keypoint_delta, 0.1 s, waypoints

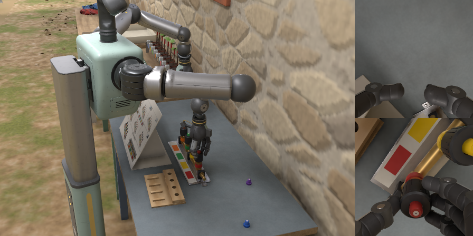R 90 891 1420, 0 100 -1, 55 0 84, 31, tips 0 -23 145, 23 18 146, 0 26 147, -23 19 146. L 37 808 1943, 1 100 0, 91 -1 -41, 20, tips 0 20 129, 23 -102 129, 0 -18 130, -23 -102 129. Base. Camera 1006, 0 45 89, 100 0 0

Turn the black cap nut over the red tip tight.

R499500500503500515497500483t500500500i500499500m500499500r500499499 L500500499501500501501500501t500500499i500500500m500501500r500500500 B499500500
